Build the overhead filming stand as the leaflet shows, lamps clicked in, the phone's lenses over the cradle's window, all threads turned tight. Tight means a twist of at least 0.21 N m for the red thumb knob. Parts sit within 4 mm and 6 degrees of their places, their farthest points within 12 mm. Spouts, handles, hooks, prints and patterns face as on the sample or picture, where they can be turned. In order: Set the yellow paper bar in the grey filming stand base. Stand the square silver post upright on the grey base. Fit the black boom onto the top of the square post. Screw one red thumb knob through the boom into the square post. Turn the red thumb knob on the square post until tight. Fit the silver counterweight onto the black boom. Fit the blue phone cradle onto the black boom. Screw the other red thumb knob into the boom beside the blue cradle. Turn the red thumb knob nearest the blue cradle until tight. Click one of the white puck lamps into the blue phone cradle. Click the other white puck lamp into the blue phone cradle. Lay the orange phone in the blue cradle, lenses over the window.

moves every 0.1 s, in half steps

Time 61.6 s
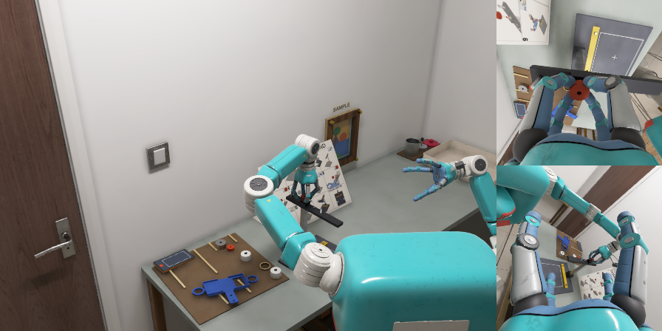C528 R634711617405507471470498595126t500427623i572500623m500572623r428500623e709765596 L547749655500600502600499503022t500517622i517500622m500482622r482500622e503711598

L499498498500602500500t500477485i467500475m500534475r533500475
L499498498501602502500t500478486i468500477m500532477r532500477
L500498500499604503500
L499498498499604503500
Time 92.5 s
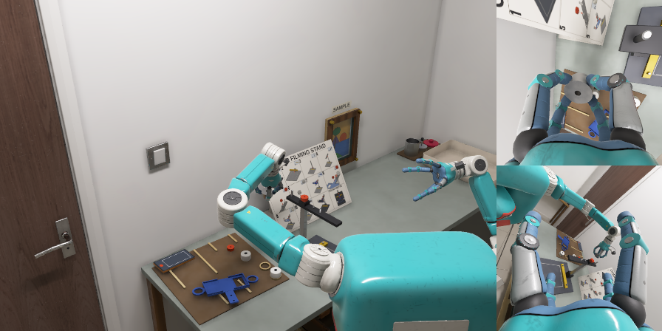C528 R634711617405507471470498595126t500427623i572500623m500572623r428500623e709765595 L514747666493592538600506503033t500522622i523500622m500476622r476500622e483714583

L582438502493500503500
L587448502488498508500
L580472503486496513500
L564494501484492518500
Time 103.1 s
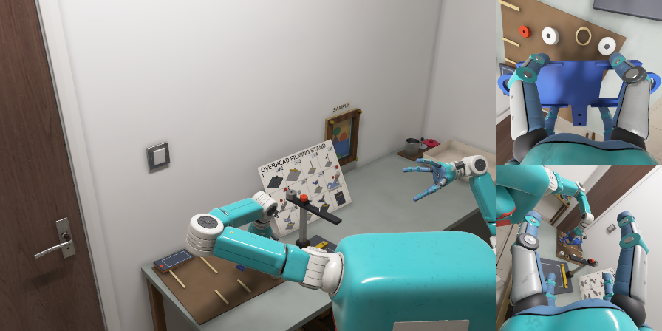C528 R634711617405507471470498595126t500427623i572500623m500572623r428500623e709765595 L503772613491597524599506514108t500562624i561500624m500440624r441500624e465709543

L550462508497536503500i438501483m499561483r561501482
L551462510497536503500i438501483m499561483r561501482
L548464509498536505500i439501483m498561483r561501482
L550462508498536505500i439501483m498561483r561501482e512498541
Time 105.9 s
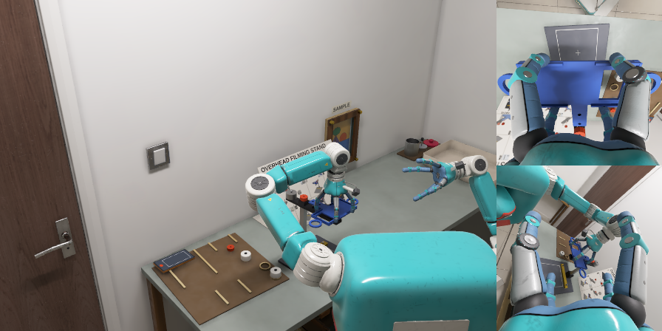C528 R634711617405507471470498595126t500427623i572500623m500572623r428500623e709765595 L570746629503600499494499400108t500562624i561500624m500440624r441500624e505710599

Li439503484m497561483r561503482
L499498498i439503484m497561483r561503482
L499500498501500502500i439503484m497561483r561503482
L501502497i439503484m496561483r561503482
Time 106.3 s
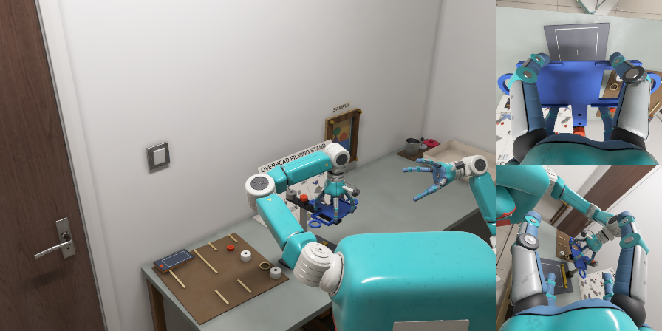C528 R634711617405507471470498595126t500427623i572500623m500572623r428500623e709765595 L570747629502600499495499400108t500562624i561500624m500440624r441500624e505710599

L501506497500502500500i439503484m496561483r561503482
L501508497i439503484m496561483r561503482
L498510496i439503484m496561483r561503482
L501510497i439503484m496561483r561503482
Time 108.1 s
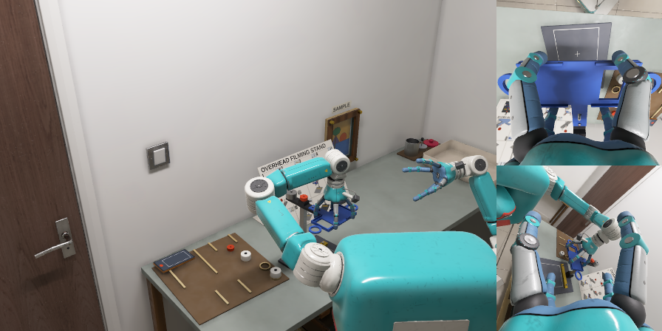C528 R634711617405507471470498595126t500427623i572500623m500572623r428500623e709765595 L570752629502600499494499400115t500565624i564500624m500437624r438500624e504713599

Lt500510498i510500499m500489499r488500499
Lt500507499r491500499
Lt500501501i502500500m500497500r497500500
Lt500498501r501500500
L499496498
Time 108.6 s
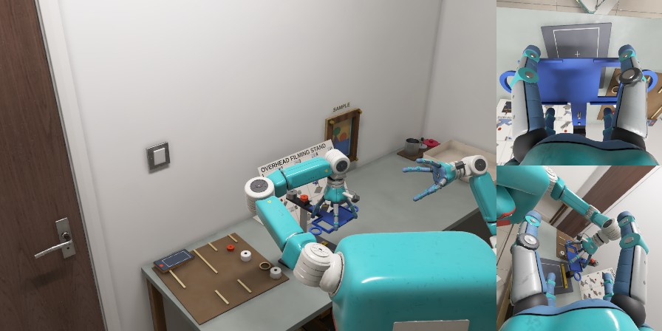C528 R634711617405507471470498595126t500427623i572500623m500572623r428500623e709765595 L570752629502600499494499400126t500573623i573500623m500427623r428500623e504713599

Li499500500m500501500
L499488498
L499476498
L502470499
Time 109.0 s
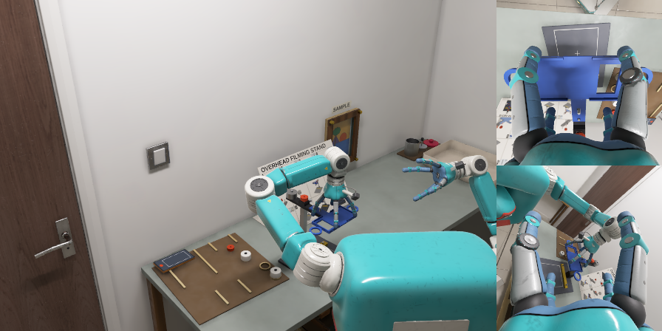C528 R634711617405507471470498595126t500427623i572500623m500572623r428500623e709765595 L570749629502600499494499400126t500572623i572500623m500428623r428500623e505712599

L502470499
L499476498
hold
hold
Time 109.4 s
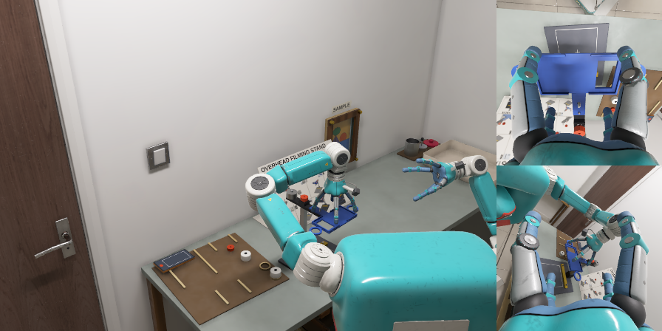C528 R634711617405507471470498595126t500427623i572500623m500572623r428500623e709765595 L570746629502600499494499400126t500572623i572500623m500428623r428500623e505710599

hold
L496494500504492500500t500492500i492500500m500508500r508500500
L489488501508486498500t500488500i488500500m500512500r512500500
L481482502514480496500t500489500i489500500m500511500r511500500
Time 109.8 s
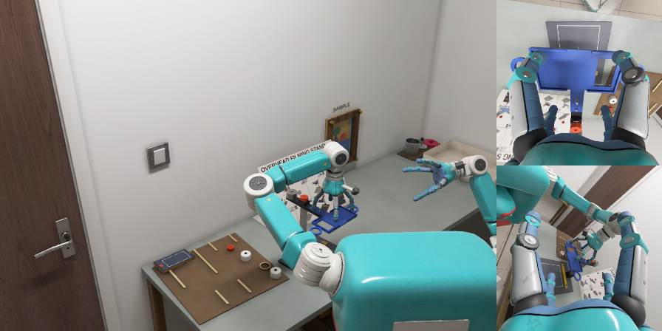C528 R634711617405507471470498595126t500427623i572500623m500572623r428500623e709765595 L568745629503600503501503400112t500563624i563500624m500437624r438500624e504709598

L473480504515474495500t500492499i490500499m500510499r510500499
L464482508517470494500t500494500i489500500m500511500r511500500
L458484510517468494500t500495500i489500500m500511500r511500500
L452486511517468494500t500494500i488500500m500512500r512500500
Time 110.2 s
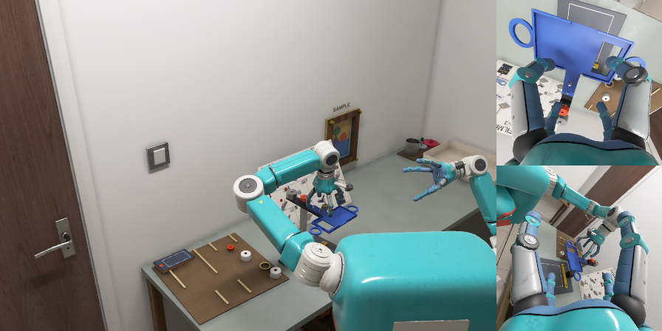C528 R634711617405507471470498595126t500427623i572500623m500572623r428500623e709765595 L560741632505598517525515404092t500555623i550500623m500449623r450500623e496707593

L450488512515468495500t500493500i488500500m500511500r512500500
L446492512514466496500t500492500i488500500m500511500r512500500
L444496512513466494500t500492500i489500500m500512500r511500500
L442500513513466494500t500492500i495500500m500505500r505500500
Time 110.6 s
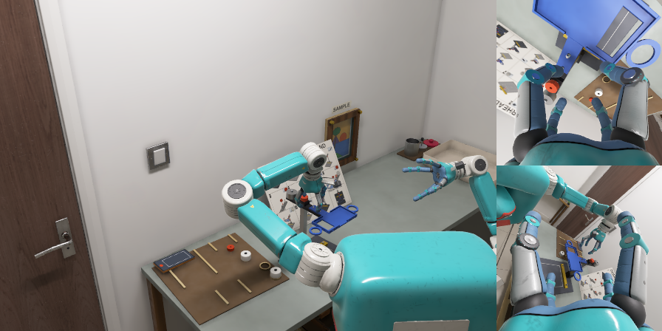C528 R634711617405507471470498595126t500427623i572500623m500572623r428500623e709765595 L548740635503596528549523416070t500546623i537500623m500462624r463500623e487707585

L440504514511466495500t500491500i495500500m500505500r505500500
L442510513508466494500t500495500i498500500r502500500
L442518513506464493500t500491498i483500495m500517495r517500495
L442524513504464494500t500497500i499500500m500502500r501500500e476506471
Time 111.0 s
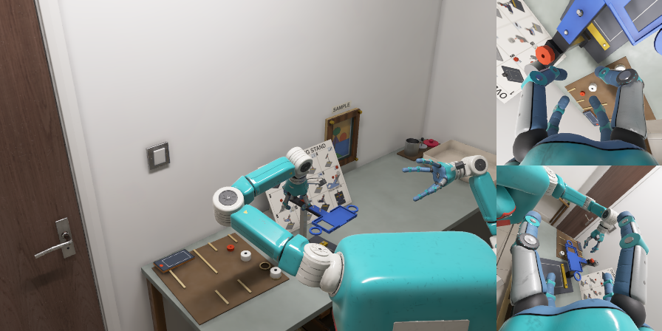C528 R634711617405507471470498595126t500427623i572500623m500572623r428500623e709765595 L535744639499594533571524433051t500536622i528500622m500471622r472500622e480709578

L445528514504466494500t500497500i499500500m500501500r501500500e479504474
L445532514503464492500t500498501i506500502m500494502r493500502
L447536513503464492500
L448538515503464492500
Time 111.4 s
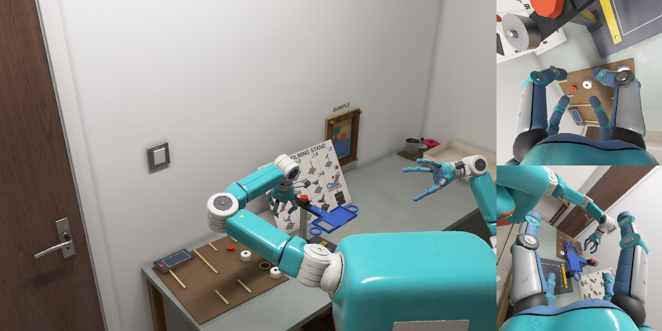C528 R634711617405507471470498595126t500427623i572500623m500572623r428500623e709765595 L523752643495594534587521456053t500534623i533500623m500467623r467500623e476711573

L449538514503464492500r499500500
L449538514505464491500i501500500m500499500
L450538516505466491500
L450540516503466492500
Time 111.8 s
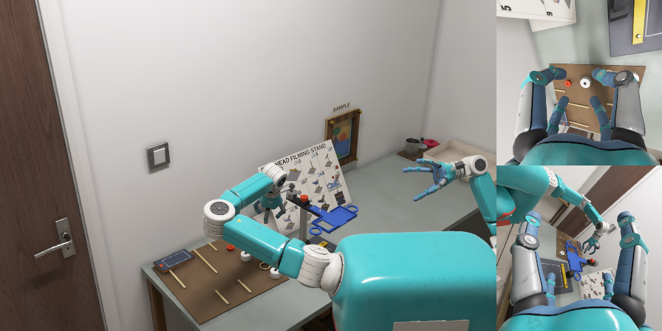C528 R634711617405507471470498595126t500427623i572500623m500572623r428500623e709765595 L511761647492593535597515482054t500534623i533500623m500467623r466500623e473715570

L450540516503466492500
L451540514503464492500
L451540514503464492500
L452540515502466490500
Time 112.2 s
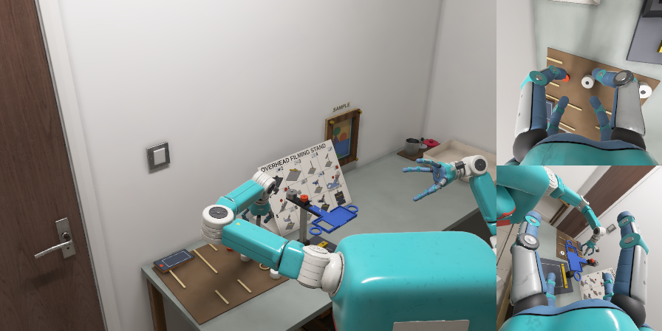C528 R634711617405507471470498595126t500427623i572500623m500572623r428500623e709765595 L500771650489593534599508509054t500534623i534500623m500466623r466500623e472718569

L453540517501466488500
L452540515499466489500
L454542515496466491500
L457540515493466490500
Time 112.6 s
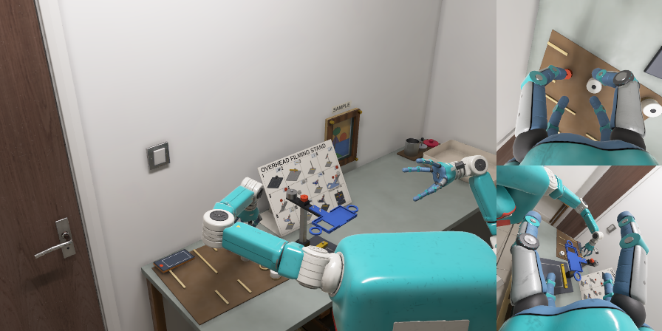C528 R634711617405507471470498596126t500427623i572500623m500572623r428500623e709765595 L490781654489595529594501535054t500534623i534500623m500466623r466500623e472723570

L458538515491466489500
L462538513490468487500
L464538512488468488500
L466536511483470488500
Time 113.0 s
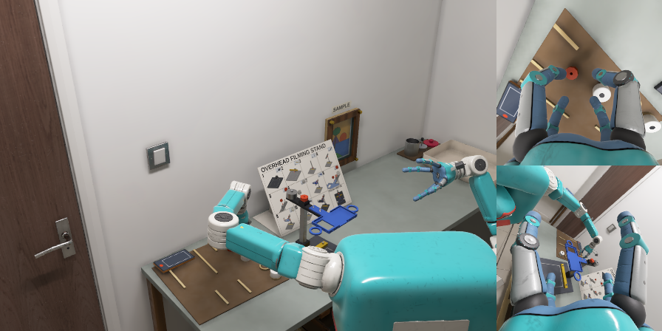C528 R634711617405507471470498596126t500427623i572500623m500572623r428500623e709765595 L481790657493598517582496557054t500534623i534500623m500466623r466500623e475728576

L469534510483472488500
L476534509484472490500
L481532506483474492500
L486524504487480495500
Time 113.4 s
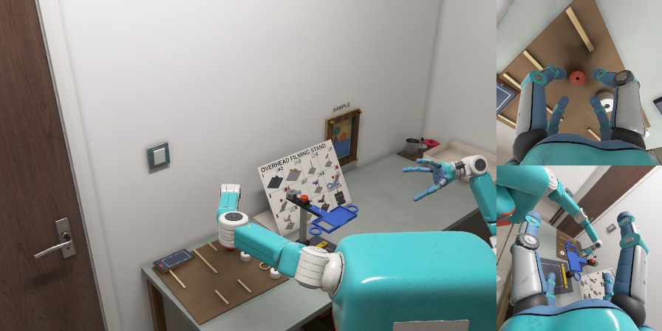C528 R634711617405507471470498596126t500427623i572500623m500572623r428500623e709765595 L476798659499600503569499573054t500534623i534500623m500466623r466500623e483734585

L492516502491488495500
L495506498497494497500
hold
hold
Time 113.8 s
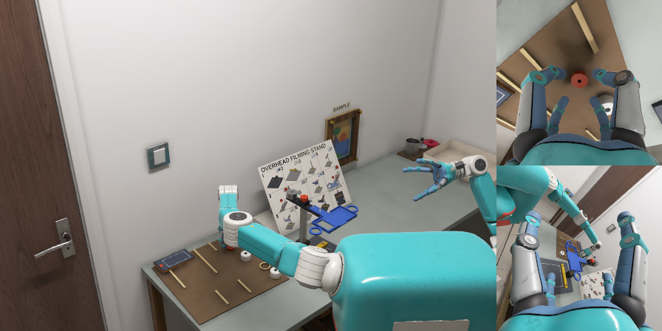C528 R634711617405507471470498595126t500427623i572500623m500572623r428500623e709765595 L476800659500600501566499575054t500534623i534500623m500466623r466500623e486736588

L499510498500500500500t500495500i495500500m500505500r505500500
L499522498501500497500
L498526496t500494500i495500500m500506500r505500500
L500524496t500495500i495500500m500506500r505500500
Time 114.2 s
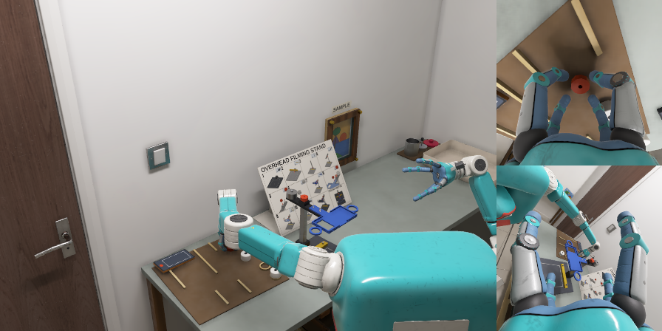C528 R634711617405507471470498595126t500427623i572500623m500572623r428500623e709765595 L475805659502600501566498575043t500528623i529500623m500472623r471500623e487739588

L501516497t500495500i495500500m500506500r505500500
L502508499t500495500i495500500m500506500r505500500
L499502498t500495500i495500500m500506500r505500500
Lt500495500i495500500m500506500r505500500
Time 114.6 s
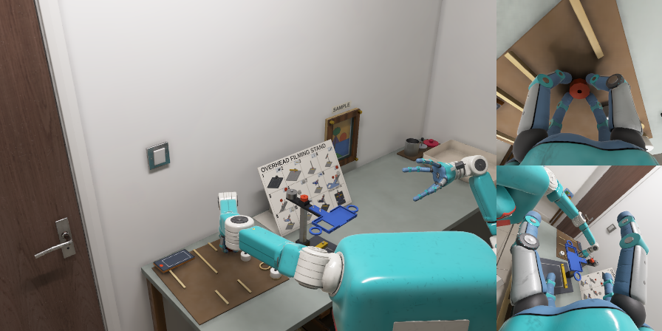C528 R634711617405507471470498595126t500427623i572500623m500572623r428500623e709765595 L475807659502600501566498575030t500522623i523500623m500478624r477500623e487740588

Lt500495500i495500500m500506500r505500500
Lt500494500i494500500m500506500r505500500
Lt500500499i494500500m500501500r505500500
Lt500492497i490500496m500512495r509500496
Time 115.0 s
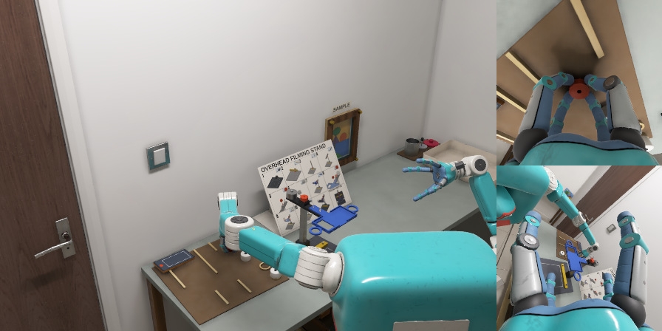C528 R634711617405507471470498595126t500427623i572500623m500572623r428500623e709765595 L475807659502600501566498575027t500520624i520500624m500480625r480500624e487740588

Lt500479487i472500482m500531480r528500482
Lt500468477i460500464m500543462r541500465
Lt500466473i458500458m500544456r543500459
Lt500467474i459500460m500544457r542500460
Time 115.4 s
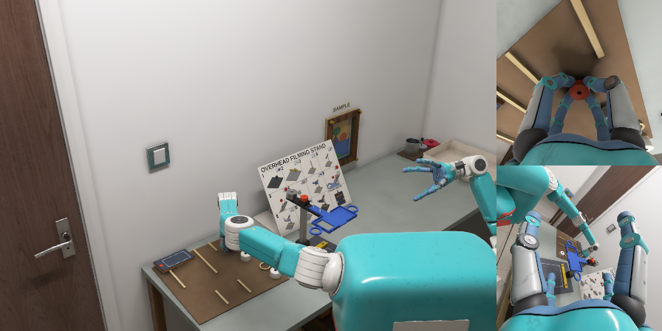C528 R634711617405507471470498595126t500427623i572500623m500572623r428500623e709765595 L475807659502600501566498575021t500517622i517500622m500483623r482500622e487740588

L502494499t500468475i459500462m500543458r542500461
L502476499500498500500
L501456497503496501500
L509448496511488504500
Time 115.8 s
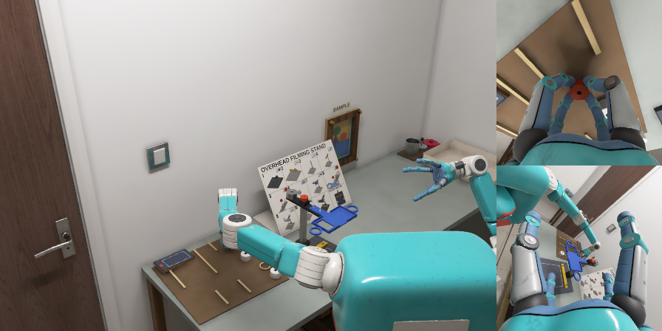C528 R634711617405507471470498595126t500427623i572500623m500572623r428500623e709765595 L476801659501600503564497577021t500517622i517500622m500483623r482500622e486738587

L520448491517478508500
L529448487520472506500
L539448484521470503500
L547448483521468502500
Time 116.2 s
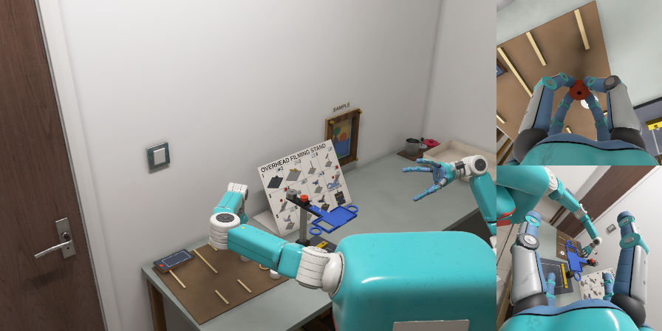C528 R634711617405507470470498595126t500427623i572500623m500572623r428500623e709765595 L483790656494598517546488588021t500517622i517500622m500483623r482500622e476730577

L551448481520466500500
L557446481515466495500e486466478
L561446479512466492500
L563446478508464490500
